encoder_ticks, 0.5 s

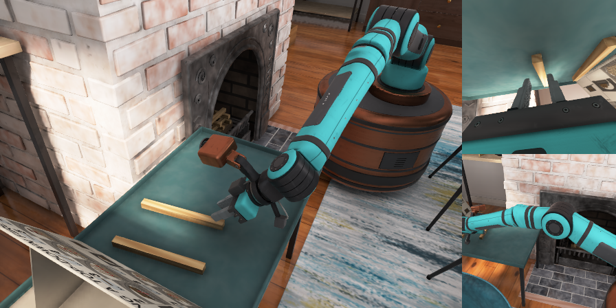R joints 86 66 48 -50 61 95, -21 -1138 506, -65 -26 -71, 38 -92 -1, 33. Base. Camera 344 -1556 1100, -50 62 -60, 76 65 3
3031,2797,2594,1475,2738,3125,33,0,0,2048

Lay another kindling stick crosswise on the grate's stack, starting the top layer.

3030,2810,2585,1467,2736,3138,33,0,0,2048
